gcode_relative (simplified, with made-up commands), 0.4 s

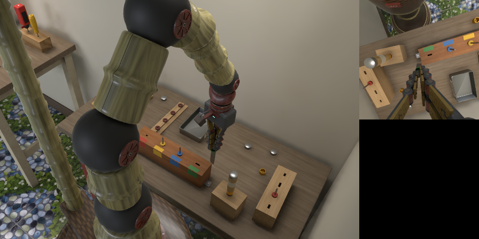R 440 98 1010, 0 -1 -100, 0 100 -1, 4. Camera -124 -368 1871, 46 53 -72, 76 -65 1

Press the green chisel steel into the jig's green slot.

G91 G1 X-24.0 Y39.5 Z-5.2 A0.1 B-0.2 C12.6 S0.0
